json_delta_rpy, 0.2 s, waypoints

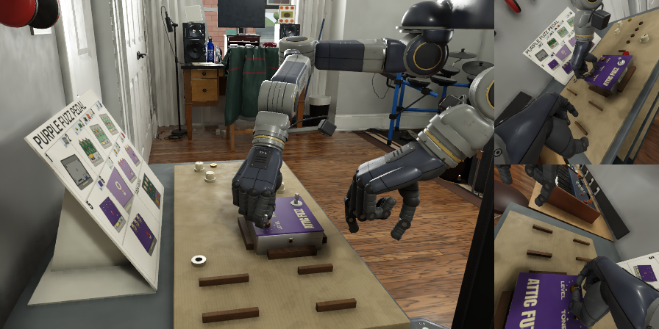R 526 69 63, -1 -3 -100, 52 85 -3, 1, tips 18 35 107, 18 59 108, 6 44 74, -10 40 66, -21 39 60. L 397 226 131, 2 -1 -100, -91 41 -2, 28, tips 15 -17 124, 15 -76 125, 6 -43 74, -10 -40 66, -21 -39 59. Base. Camera 669 680 405, -17 -93 -34, -99 17 1

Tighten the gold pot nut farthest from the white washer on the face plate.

{"right": {"position": {"x": 0.9, "y": -0.8, "z": -3.8}, "rotation": {"roll": 0.0, "pitch": 0.1, "yaw": 5.5}, "thumb": {"thumb_x": 0.8, "thumb_y": -0.9, "thumb_z": -0.2}, "index": {"index_x": 0.1, "index_y": -0.3, "index_z": 0.5}, "middle": {"middle_x": -0.8, "middle_y": 0.1, "middle_z": 0.4}, "ring": {"ring_x": 0.0, "ring_y": 0.0, "ring_z": 0.1}, "little": {"little_x": 0.6, "little_y": -0.1, "little_z": -0.1}}, "left": {"position": {"x": 0.2, "y": -0.3, "z": 0.2}, "rotation": {"roll": 0.1, "pitch": 0.0, "yaw": 0.0}, "thumb": {"thumb_x": 0.2, "thumb_y": -0.6, "thumb_z": 0.2}, "middle": {"middle_x": 0.0, "middle_y": 0.0, "middle_z": 0.1}, "ring": {"ring_x": 0.0, "ring_y": 0.1, "ring_z": 0.0}, "little": {"little_x": 0.2, "little_y": 0.0, "little_z": 0.0}}, "base": {"forward": -0.1, "left": 0.0, "turn_left": 0.0}}
